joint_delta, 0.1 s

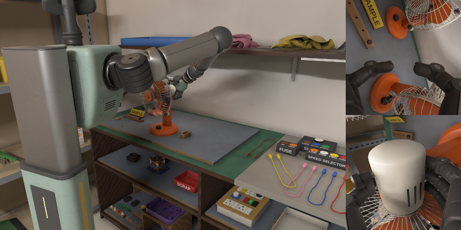R joints -66 140 46 93 -4 34 -90, 634 -72 1020, 15 80 -59, -17 -57 -81, 67, tips 0 -47 144, 23 36 146, 0 37 146, -23 38 146. L joints 93 50 -95 133 -66 -57 -53, 588 157 1025, 85 -9 -51, 40 -52 76, 27, tips 0 24 129, 23 -103 129, 0 -22 130, -23 -103 129. Torso joints 711. Base. Camera -673 -732 1369, 85 41 -31, 43 -90 -2

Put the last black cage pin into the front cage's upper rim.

R496503499495497506504485t500549485i500476495m500475494r500475494 L507497525423473648529499t500500500i500500500m500500500r500501501 B500500500
